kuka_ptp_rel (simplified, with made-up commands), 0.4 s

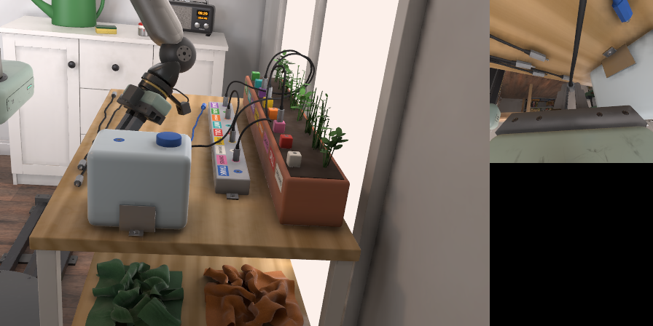R joints 27 44 13 107 -47 66 -19, 410 -241 78, -49 -43 -76, 62 -79 5, 13. Torso joints 517. Base. Camera 540 -1276 470, 12 92 -37, 99 -9 10

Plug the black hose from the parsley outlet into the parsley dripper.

PTP_REL {A1 0.81, A2 -6.91, A3 4.53, A4 -0.93, A5 8.39, A6 -4.92, A7 2.88}
GRIP(0.0)
